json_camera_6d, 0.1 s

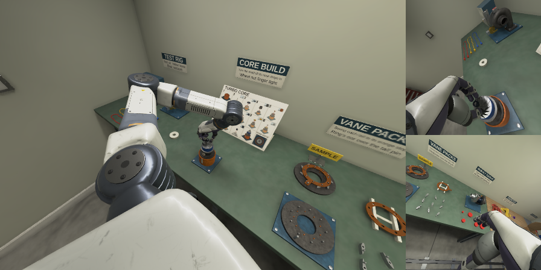R 530 429 -92, 0 73 69, 84 -37 40, 96, tips 15 -12 123, 21 106 124, 4 106 125, -13 107 122, -28 104 102. L 24 20 673, 0 73 68, 89 32 -34, 22, tips 15 -28 124, 24 -65 125, 7 -65 125, -10 -40 66, -22 -39 59. Base. Head 57 43. Camera 1514, 0 -73 -69
{"right": {"position": [0.530, 0.429, -0.092], "rotation": [-0.545, -0.575, 0.610, 0.838, -0.374, 0.397], "gripper": 0.096, "thumb": [0.015, -0.012, 0.123], "index": [0.021, 0.106, 0.124], "middle": [0.004, 0.106, 0.125], "ring": [-0.013, 0.107, 0.122], "little": [-0.028, 0.104, 0.102]}, "left": {"position": [0.024, 0.020, 0.673], "rotation": [0.462, -0.605, 0.648, 0.887, 0.315, -0.337], "gripper": 0.022, "thumb": [0.015, -0.028, 0.124], "index": [0.024, -0.065, 0.125], "middle": [0.007, -0.065, 0.125], "ring": [-0.010, -0.040, 0.066], "little": [-0.022, -0.039, 0.059]}, "base": [0.000, 0.000, 0.000], "head": [0.995, 0.756]}

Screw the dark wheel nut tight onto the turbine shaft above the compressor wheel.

{"right": {"position": [0.530, 0.429, -0.092], "rotation": [-0.545, -0.575, 0.610, 0.838, -0.374, 0.396], "gripper": 0.096, "thumb": [0.015, -0.012, 0.123], "index": [0.021, 0.106, 0.124], "middle": [0.004, 0.106, 0.125], "ring": [-0.013, 0.107, 0.122], "little": [-0.028, 0.104, 0.102]}, "left": {"position": [0.024, 0.020, 0.673], "rotation": [0.462, -0.605, 0.648, 0.887, 0.315, -0.337], "gripper": 0.020, "thumb": [0.015, -0.031, 0.124], "index": [0.024, -0.063, 0.125], "middle": [0.007, -0.063, 0.125], "ring": [-0.010, -0.040, 0.066], "little": [-0.021, -0.039, 0.059]}, "base": [0.000, 0.000, 0.000], "head": [0.993, 0.756]}
